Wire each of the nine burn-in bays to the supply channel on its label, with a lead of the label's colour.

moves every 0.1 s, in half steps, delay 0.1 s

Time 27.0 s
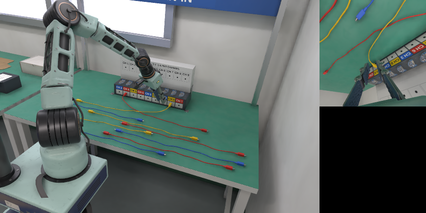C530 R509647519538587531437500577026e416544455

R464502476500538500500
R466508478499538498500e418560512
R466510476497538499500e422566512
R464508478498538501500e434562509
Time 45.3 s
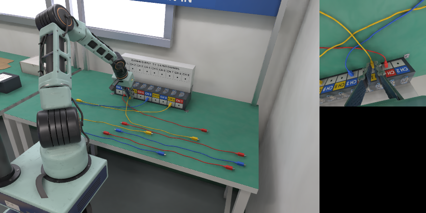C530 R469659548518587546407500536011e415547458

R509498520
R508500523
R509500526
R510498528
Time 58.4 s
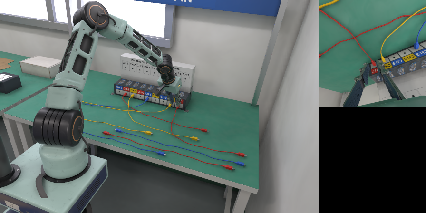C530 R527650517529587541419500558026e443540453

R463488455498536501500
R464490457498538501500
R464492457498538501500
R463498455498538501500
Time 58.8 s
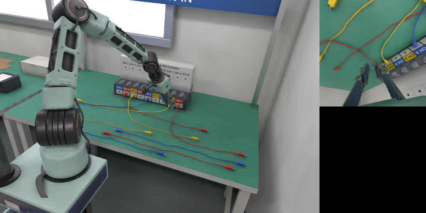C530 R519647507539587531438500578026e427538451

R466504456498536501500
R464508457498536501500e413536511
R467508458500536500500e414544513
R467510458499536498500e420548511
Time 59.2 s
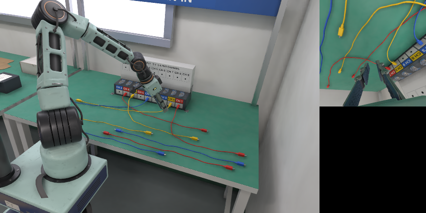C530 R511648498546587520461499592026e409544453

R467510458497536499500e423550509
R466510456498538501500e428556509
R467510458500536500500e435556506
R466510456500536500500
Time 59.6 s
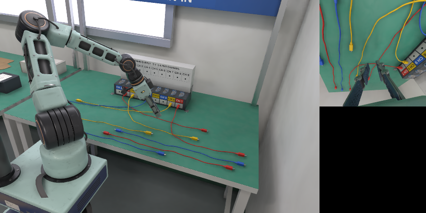C530 R504650489550586507487499599026e394555454

R466508456498538501500
R468508457498538501500
R471510458500536500500
R473508462500532500500
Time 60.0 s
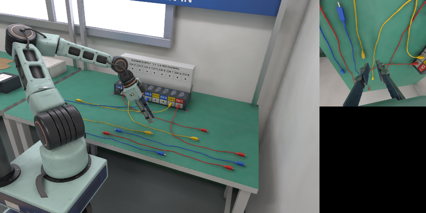C530 R497651479550586493515499599026e383565454

R478506470498524501500
R485504480498516501500
R493502490498510501500
R497502497
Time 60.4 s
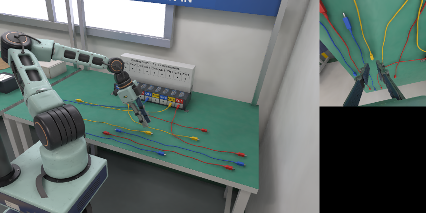C530 R493652474548586486529500596026e380569453

R500502500
hold
hold
R500506500
R503514501
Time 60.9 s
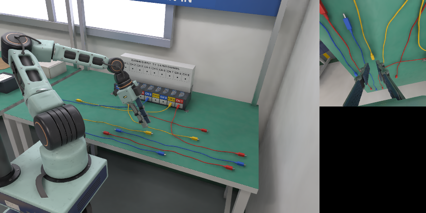C530 R493652474548586485529500596026e380570454

R505526502e500520511
R505536502e504522514
R503536503
R503530501
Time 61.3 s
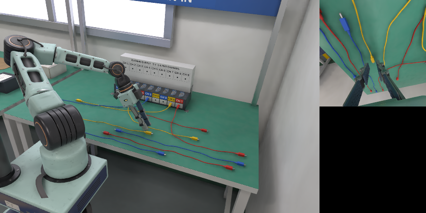C530 R494659475548586485529500596026e382574456

R500522500
R500518500
hold
hold
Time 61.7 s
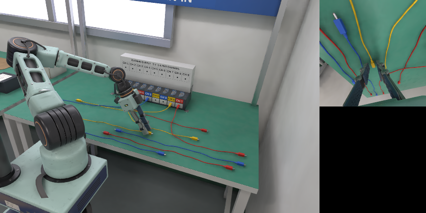C530 R494663475548586485529500596026e382575457

R500500500500500500474
hold
hold
hold
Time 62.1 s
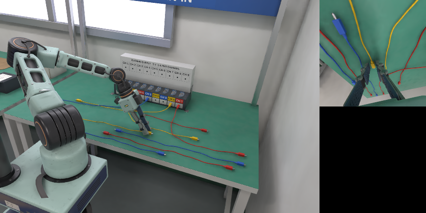C530 R494663475548586485529500596012e382575457

hold
hold
hold
hold
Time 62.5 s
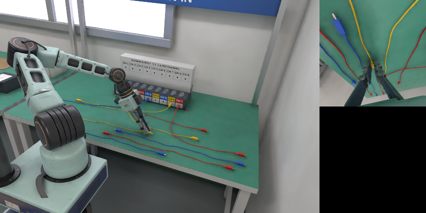C530 R494663475548586485529500596011e382575457

R496490502502496499500
R492476501502490499500
R488456503500482500500
R486444508498476501500
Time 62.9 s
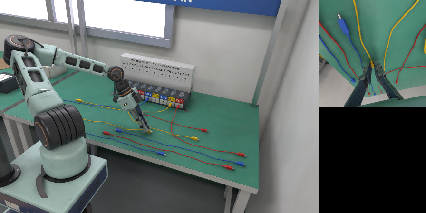C530 R493658475549586490522499598011e380570453

R491452524500470500500
R494466537499466498500e502460475
R498476546499462498500e509462481
R501480552500462500500
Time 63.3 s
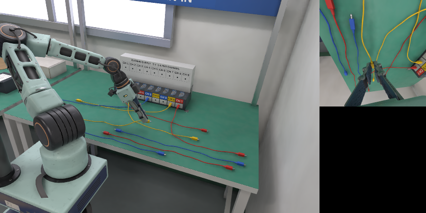C530 R491650483551586502496500600011e381560447

R503484551500464500500
R501484554502462499500
R501488552502462499500
R501492552501464502500
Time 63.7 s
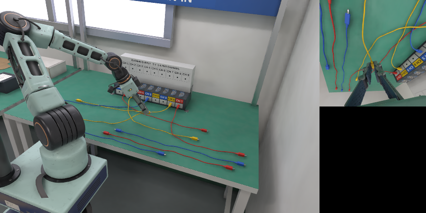C530 R492647494548586516469500595011e388549445

R501498552501462502500
R503504551502462499500e562456497
R503508551502464499500
R501512554500464500500
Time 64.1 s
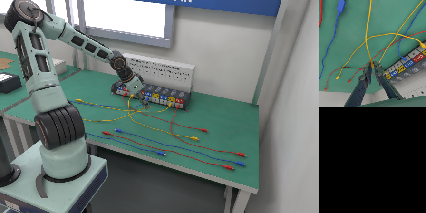C530 R492648505542586528444500583011e401540444

R503512553501462502500
R503512551501462502500
R503512551502462499500
R503514553502462499500
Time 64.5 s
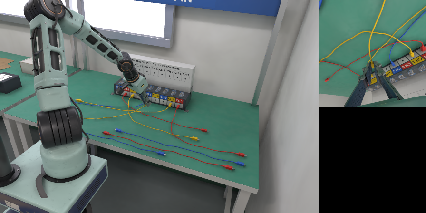C530 R493651517532587538423500564011e418534446

R507516551500466500500
R509518551501468502500e560512522
R512526547501472502500
R517528540500478500500
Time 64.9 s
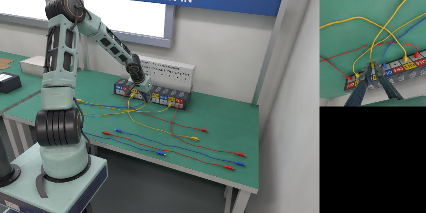C530 R495655528522587545410500544011e431537450

R516524532500482500500
R511518521500488500500
R507508510502494499500
R501504506
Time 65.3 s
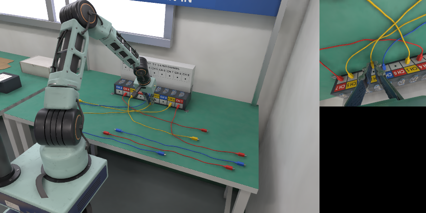C530 R497660533517587547406500535011e438540454

R501500502500500500500
R500500500
hold
hold
R511500504
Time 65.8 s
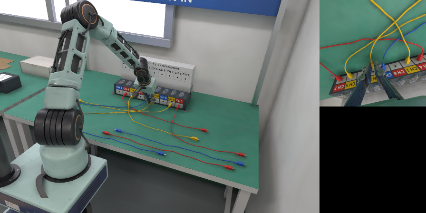C530 R497660533517587547406500535011e438540454

R522498510498500501500
R518500512
R509500511
R506500513
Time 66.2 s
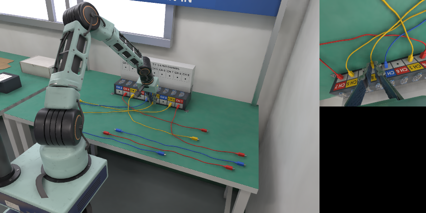C530 R501660535517587546406500535011e438543457

R505498517
R507500521
R508500523
R509498526
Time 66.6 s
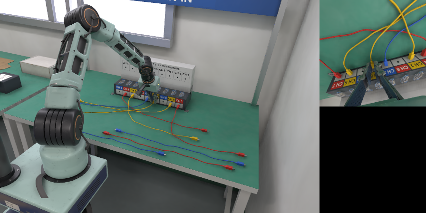C530 R502659538517588545406500535011e438546459

R511500530
R510500528
R507498521
R505498511
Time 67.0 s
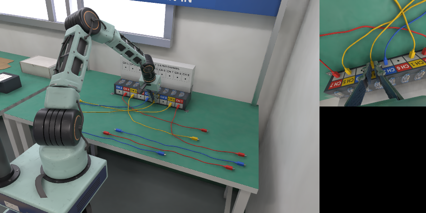C530 R502660540516588544406500535011e438547460

R501498502
R499498498
R499498498504500498500
R499498498
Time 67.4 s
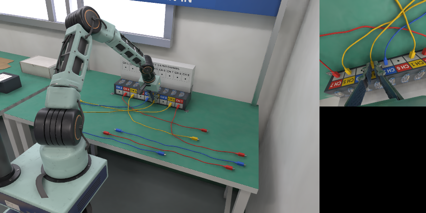C530 R502660539517587546406500535011e439545459

hold
hold
R499498498500500500515
hold
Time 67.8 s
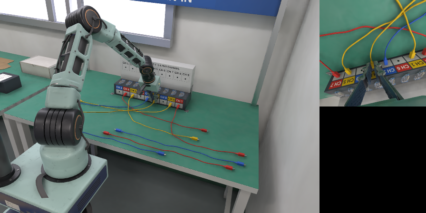C530 R502660539517587546406500535011e439545459

hold
hold
R500500500
hold
R499494498500498500500
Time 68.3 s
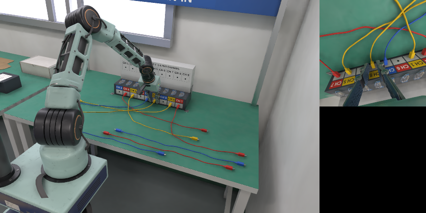C530 R502659539517587546406500535026e439545459

R499482492500496500500
R494470481500490500500
R486462467500480500500e506462463
R479464457502472499500e513456455
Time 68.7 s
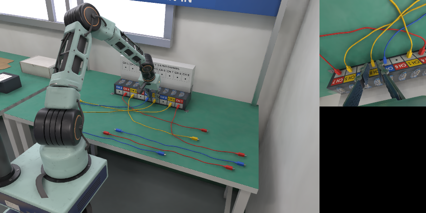C530 R501655536515587547404500530026e440540454

R474474450502466499500
R470484445500462500500
R471486443498462501500
R470486445498462501500
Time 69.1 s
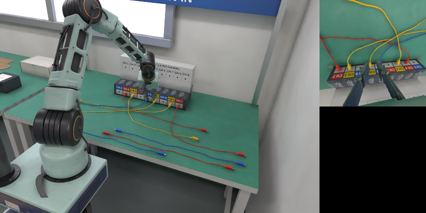C530 R495649525502587550400500504026e444531443

R471490447498462501500
R470492445500460500500
R470496445500462500500
R471502447498462501500
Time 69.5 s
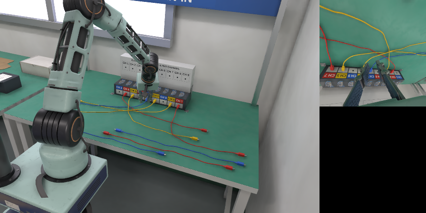C530 R488647512487587548404501472026e448526435

R471508447498462501500
R470510445498462501500
R470510445500462500500e506498493
R470508445500462500500
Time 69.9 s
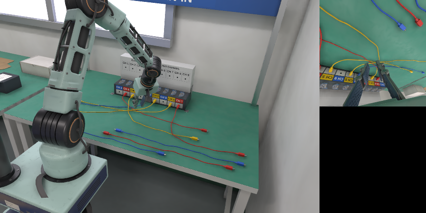C530 R482648501475587543414500449026e450525433

R468510446498462501500
R471508447498462501500
R471510447498462501500
R469510448500462500500
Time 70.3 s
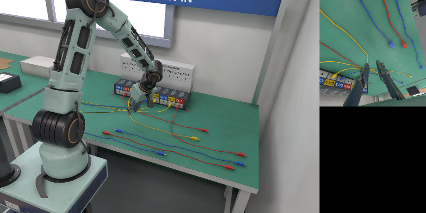C530 R475650490464587534432500427026e452525431

R469510448500462500500
R470510450498464501500
R474508455498466501500
R477506462500472500500
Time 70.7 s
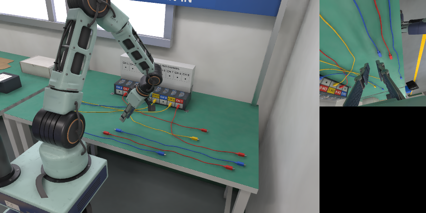C530 R469652479456587523455500411026e453524430

R485504476500482500500
R492504486
R498502496498496501500
hold
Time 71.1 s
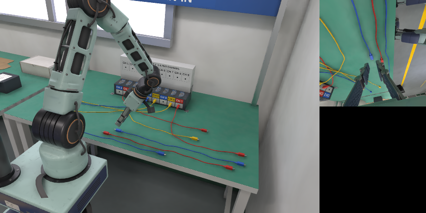C530 R466653474453587517466500406026e453524429

R500500500500500500500
hold
hold
hold
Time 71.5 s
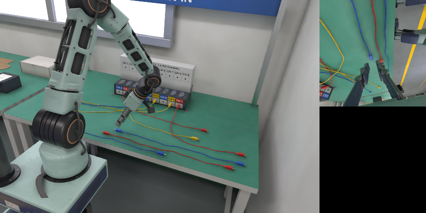C530 R466653474453587517466500406026e453524429

R499506503
R499514503
R497526503
R497534503500502500500e506516528
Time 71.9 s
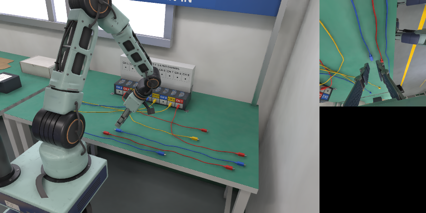C530 R465656474453587517466500406026e454526432

R497534503
R498530501
R500524500
R500518500
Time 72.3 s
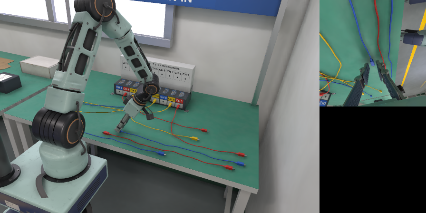C530 R465663474453587517465500406026e456529437

hold
R500502500
hold
R500500500500500500474
hold
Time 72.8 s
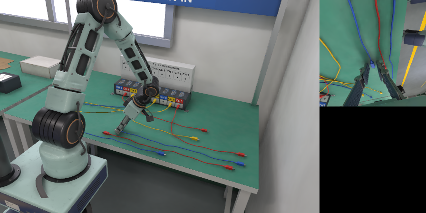C530 R465664474453587517465500406026e456530437

hold
hold
hold
hold
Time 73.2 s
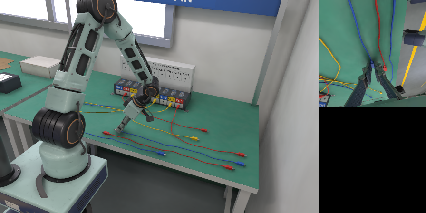C530 R465664474453587517465500406011e456530437

hold
hold
R504488498500504500500
R507474497500510500500
R511456495500520500500
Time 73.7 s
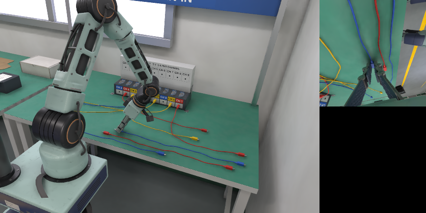C530 R466662474454587519463500407011e455528435

R518444501500528500500
R527450517500532500500
R534466533498534501500
R539478544500536500500
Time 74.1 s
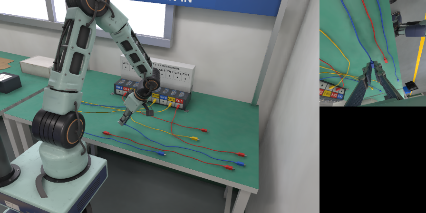C530 R470652476459587528444500417011e452523427

R542478552500540500500
R539480551500538500500
R540482552502538499500
R539486551502540499500e491502508
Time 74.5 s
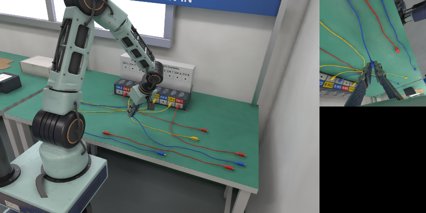C530 R479647487468587538423500436011e451522426

R539492551502538499500e490506513
R540498552502538499500e495508518
R541504550500538500500
R538510549500538500500
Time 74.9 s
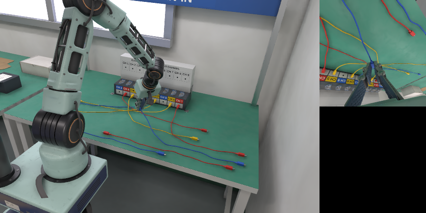C530 R488646498481587546408500461011e450524431

R540514552502540499500
R540516552502540499500
R538514553502538499500
R536514554500538500500
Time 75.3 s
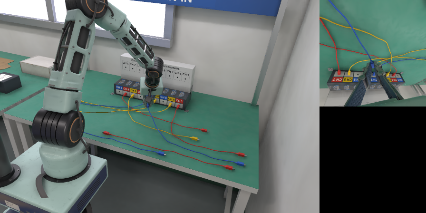C530 R497649510495587550401500490011e449528438

R537514551500538500500
R535516550502534499500e483528542
R531520547502532499500e482532545
R523526549500528500500e487536545
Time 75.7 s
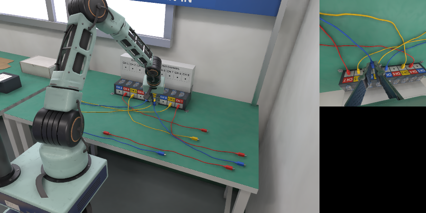C530 R505654522510587549402500520011e446535447

R519530544499524498500
R512524532500518500500
R507516521500512500500
R505508511500508500500
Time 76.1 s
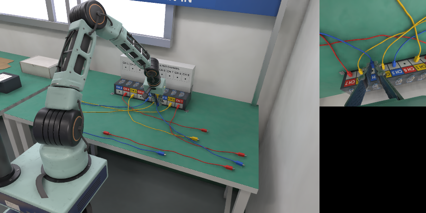C530 R508658529516587547406500533011e444541455

R502504506
hold
hold
hold
